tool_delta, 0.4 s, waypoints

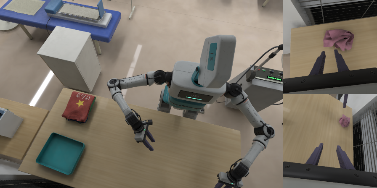R 95 1071 182, 49 77 -41, -23 -34 -91, 51. L 524 1203 -85, -21 86 -46, -95 -8 29, 34. Base. Camera 2100, 2 89 46, 100 -2 0

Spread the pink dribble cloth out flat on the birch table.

R500500500500500500500 L519485557500501500497
